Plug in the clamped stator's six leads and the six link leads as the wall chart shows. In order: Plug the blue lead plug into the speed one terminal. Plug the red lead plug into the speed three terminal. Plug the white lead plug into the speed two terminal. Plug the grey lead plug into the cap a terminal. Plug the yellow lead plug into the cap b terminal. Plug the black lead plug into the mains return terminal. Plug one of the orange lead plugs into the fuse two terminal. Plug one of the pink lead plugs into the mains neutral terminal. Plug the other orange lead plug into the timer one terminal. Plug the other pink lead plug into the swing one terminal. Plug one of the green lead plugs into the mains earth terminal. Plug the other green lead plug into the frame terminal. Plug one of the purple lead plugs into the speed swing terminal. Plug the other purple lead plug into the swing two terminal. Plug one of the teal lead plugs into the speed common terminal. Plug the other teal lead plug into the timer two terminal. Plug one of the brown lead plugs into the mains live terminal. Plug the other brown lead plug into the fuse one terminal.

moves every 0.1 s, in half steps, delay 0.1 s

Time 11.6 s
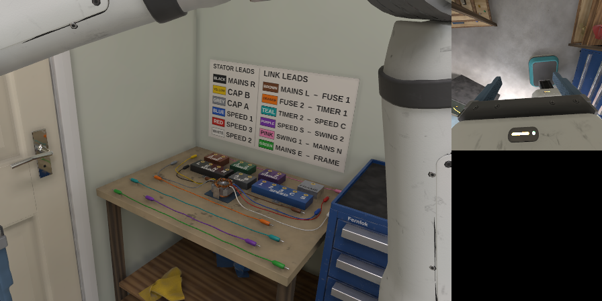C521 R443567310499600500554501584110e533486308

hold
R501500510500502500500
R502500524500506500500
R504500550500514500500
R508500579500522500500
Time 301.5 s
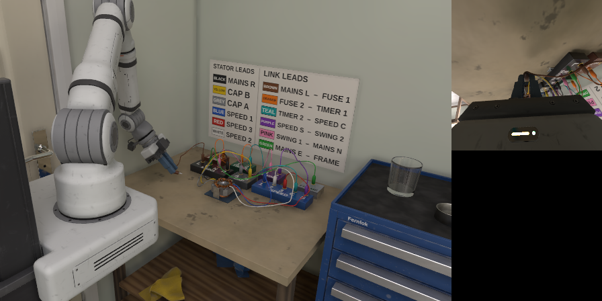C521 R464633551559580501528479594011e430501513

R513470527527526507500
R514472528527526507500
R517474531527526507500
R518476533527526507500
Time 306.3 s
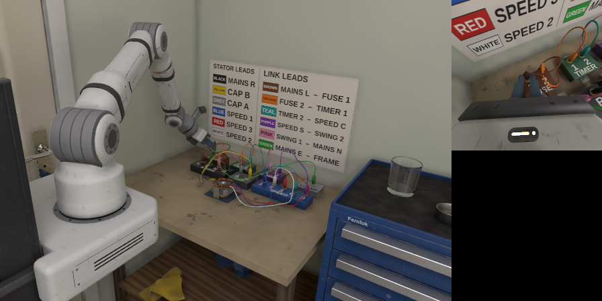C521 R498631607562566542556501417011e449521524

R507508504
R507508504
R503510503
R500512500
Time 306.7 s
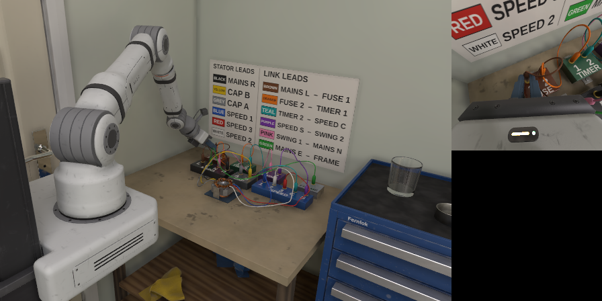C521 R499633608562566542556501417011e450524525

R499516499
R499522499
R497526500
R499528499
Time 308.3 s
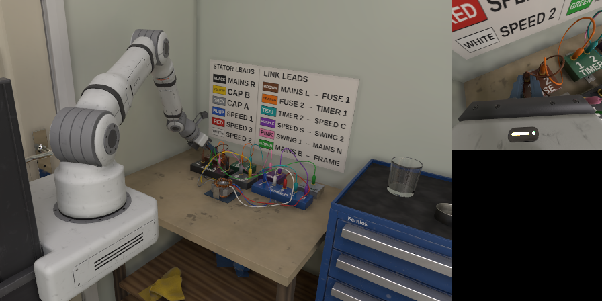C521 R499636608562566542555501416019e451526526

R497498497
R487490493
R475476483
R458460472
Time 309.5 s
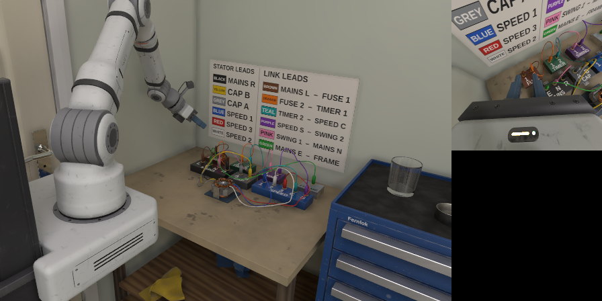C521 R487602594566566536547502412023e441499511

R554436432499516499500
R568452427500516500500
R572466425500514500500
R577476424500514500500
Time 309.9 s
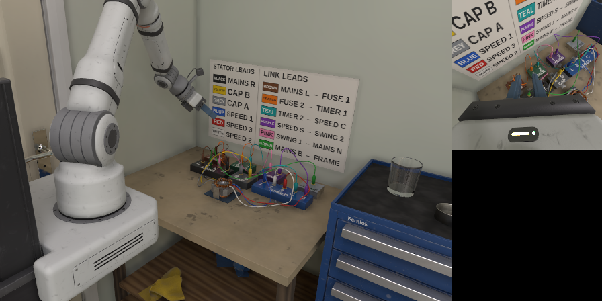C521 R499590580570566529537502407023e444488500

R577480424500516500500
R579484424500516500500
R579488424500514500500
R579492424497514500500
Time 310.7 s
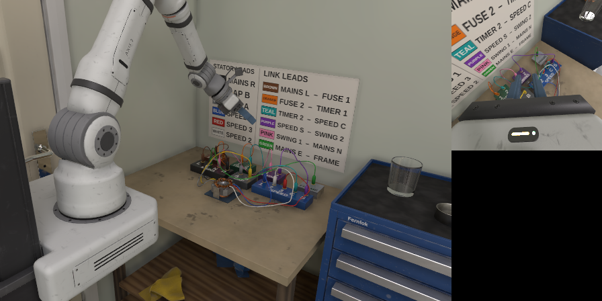C521 R531585549574566514518501402023e458479484

R581498425500514500500
R581500425500514500500
R581502425499516499500
R581502425499516499500
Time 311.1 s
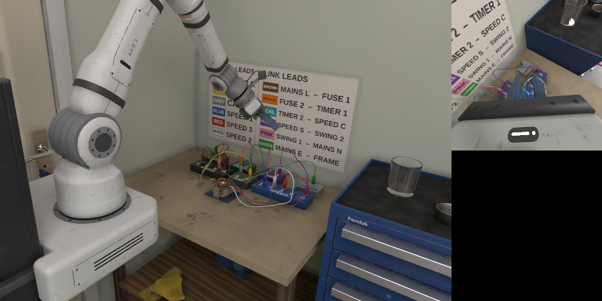C521 R551585531575566505506501400023e466479478

R579504427500514500500
R579506427500514500500
R581510425500514500500
R578516428500514500500
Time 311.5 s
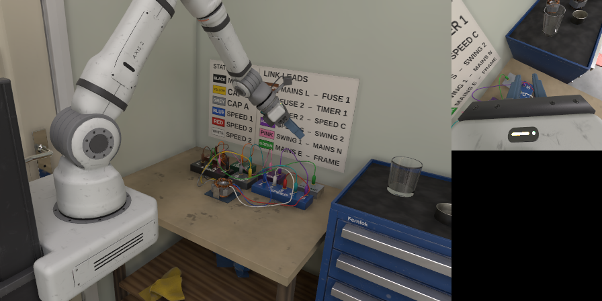C521 R568586515575566497495501400023e475481474

R572520431500514500500
R557530444499514499500
R540534458499514499500
R520532475500512500500
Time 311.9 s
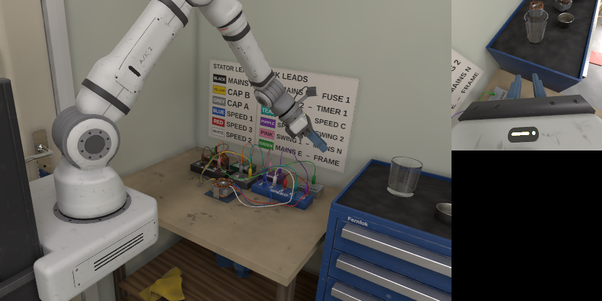C521 R582591502574566489485501401023e485485471

R510522487501508499500
R503510494
hold
hold
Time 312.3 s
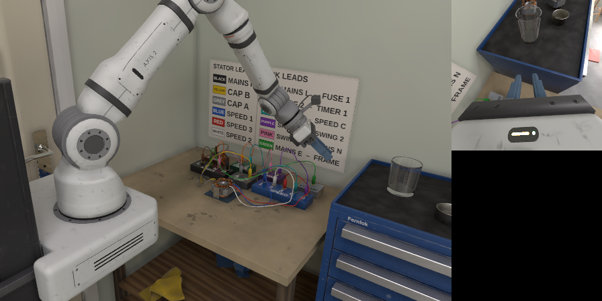C521 R584595499574566486480501402023e489489472

hold
hold
hold
hold
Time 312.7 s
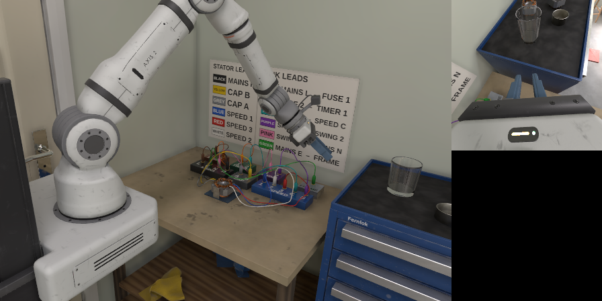C521 R584595499574566486480501402023e489489472

hold
hold
hold
hold
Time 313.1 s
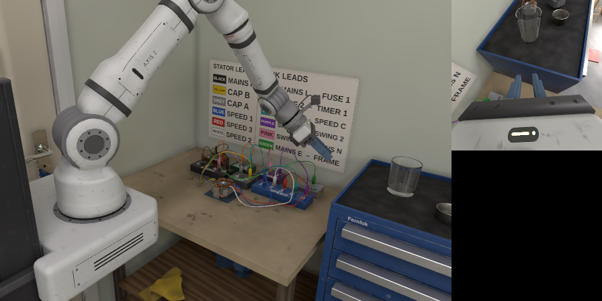C521 R584595499574566486480501402023e489489472

done
